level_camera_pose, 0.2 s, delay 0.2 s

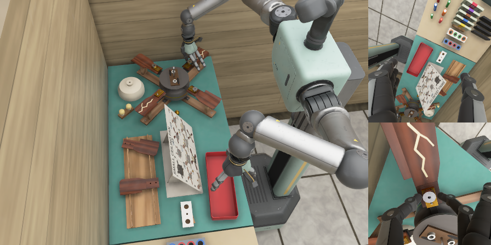R 27 1416 1391, 5 100 -4, 68 -7 -73, 32, tips 0 -26 145, 23 103 129, 0 24 147, -23 102 129. L 165 1065 478, 0 100 0, -89 0 -46, 126, tips 0 76 145, 23 -74 147, 0 -74 147, -23 -74 147. Base. Camera 1565, 0 83 56, 100 0 0
R507854598505600496568493427032t500500500i500500500m500500500r500500500 L541766369500600500411500454126t500500500i500500500m500500500r500500500 B500500500

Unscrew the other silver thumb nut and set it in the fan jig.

R507854598499600494484494401031 L541766370
